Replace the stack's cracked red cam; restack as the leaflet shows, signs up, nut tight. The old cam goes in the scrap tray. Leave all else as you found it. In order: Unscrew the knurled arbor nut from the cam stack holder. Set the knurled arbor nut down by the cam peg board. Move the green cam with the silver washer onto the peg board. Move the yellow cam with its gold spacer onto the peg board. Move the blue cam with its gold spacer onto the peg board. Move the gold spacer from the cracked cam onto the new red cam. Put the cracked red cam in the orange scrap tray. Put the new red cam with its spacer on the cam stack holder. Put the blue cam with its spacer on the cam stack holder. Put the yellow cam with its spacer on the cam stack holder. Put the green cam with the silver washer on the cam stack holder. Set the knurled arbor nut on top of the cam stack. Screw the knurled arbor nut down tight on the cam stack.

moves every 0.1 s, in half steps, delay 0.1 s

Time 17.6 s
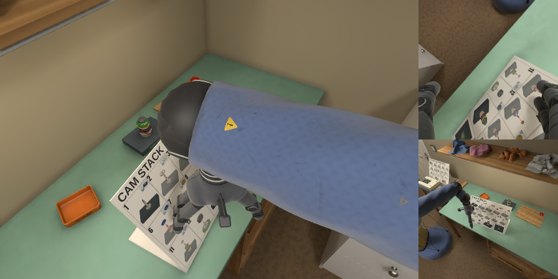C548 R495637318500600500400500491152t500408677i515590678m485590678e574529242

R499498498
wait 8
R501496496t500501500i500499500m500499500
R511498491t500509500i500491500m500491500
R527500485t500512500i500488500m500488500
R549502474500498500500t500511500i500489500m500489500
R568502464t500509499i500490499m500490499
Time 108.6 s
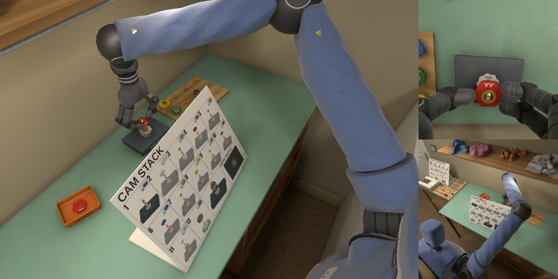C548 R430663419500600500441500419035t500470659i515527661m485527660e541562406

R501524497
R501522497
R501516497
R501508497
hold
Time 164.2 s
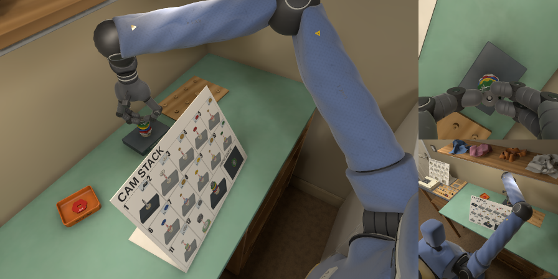C548 R431660418500600500400500509013t500481657i515512659m485521661e542563407

R501496502t500498500i500502500m500502500e500496496
Rt500496500i500503500m500503500e499500498
Rt500495500i500505500m500504500
Rt500491500i500515500m500508499
Rt500486503i500523503m500515504
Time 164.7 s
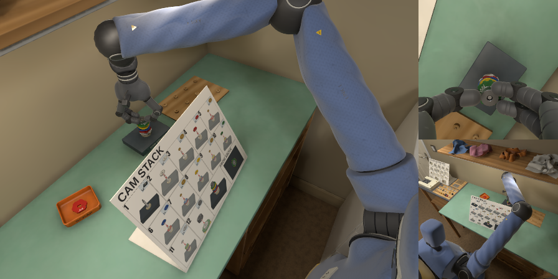C548 R431660418500600500401500511020t500476657i515514658m485525662e542562406

Rt500484510i500532516m500521516
R501498497500500500500t500483517i500518515m500516515
Rt500488514i500507511
Ri500502505
Ri500502503
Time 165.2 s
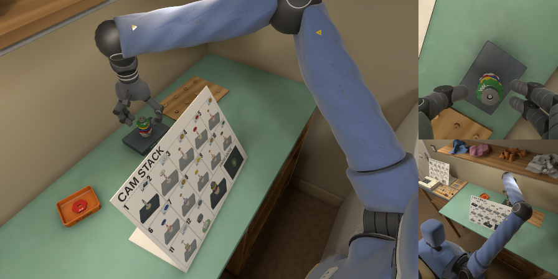C548 R431660419500600500401500511068t500454674i515543674m485546676e542562407

hold
Rt500500499
hold
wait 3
R501490497e497498495
R501480497e498488485
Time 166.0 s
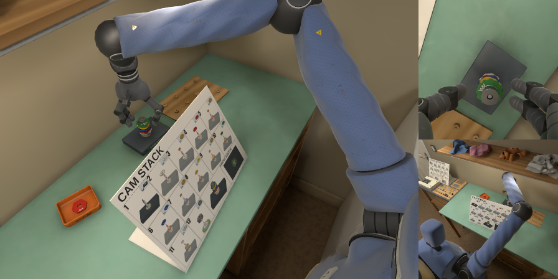C548 R431660419500600500401500511070t500453675i515546676m485546677e542562406

R500470496e498484480
R500466496e496486481
R499468482
R497470458
R494474428
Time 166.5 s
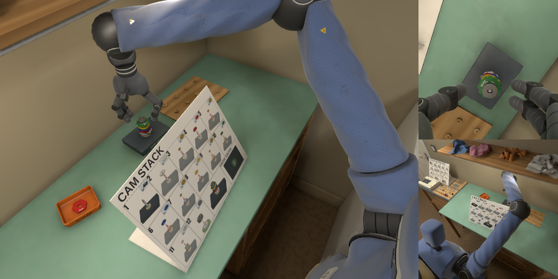C548 R431653416500600499401500511070t500453675i515546676m485546677e542557401

R492480401
R491488386e490488478
R491494379e490474462
R492498388e489476460
R493502398e486490476
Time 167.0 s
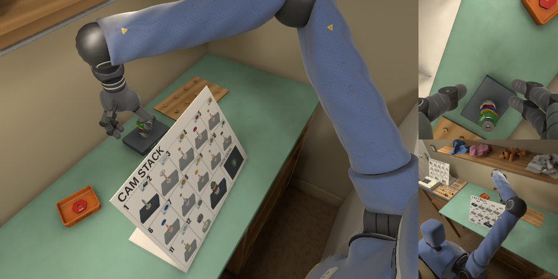C548 R429650389500600500401500511070t500453675i515546676m485546677e541551392

R494506425e486504492
R496508447e488508500
R498508471
R499502487
hold
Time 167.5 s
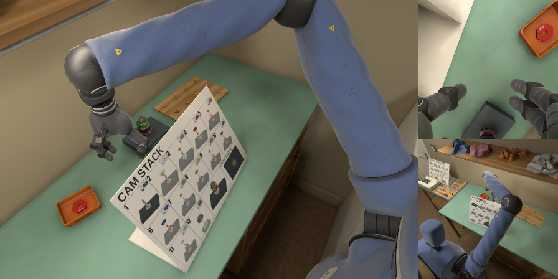C548 R427652374500600500401500511070t500453675i515546676m485546677e538551391

hold
hold
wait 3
R499498498
hold
hold
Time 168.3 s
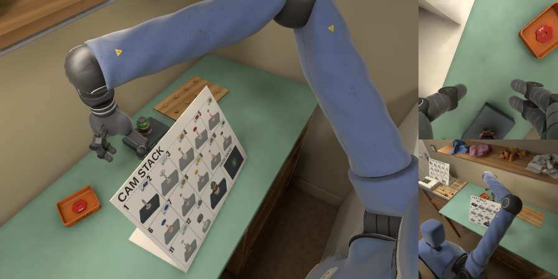C548 R427652374500600500401500511070t500453675i515546676m485546677e538551391

R501498497
hold
hold
hold
hold
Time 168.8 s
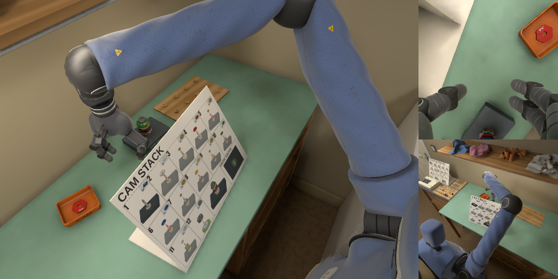C548 R427652374500600500401500511070t500453675i515546676m485546677e538551391

hold
hold
hold
hold
hold
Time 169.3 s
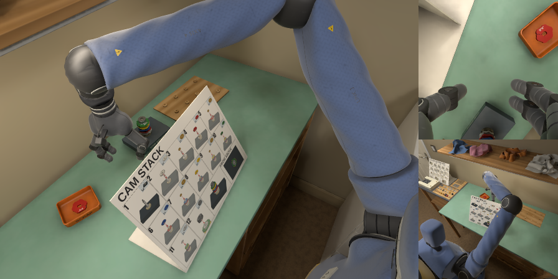C548 R427652374500600500401500511070t500453675i515546676m485546677e538551391

done
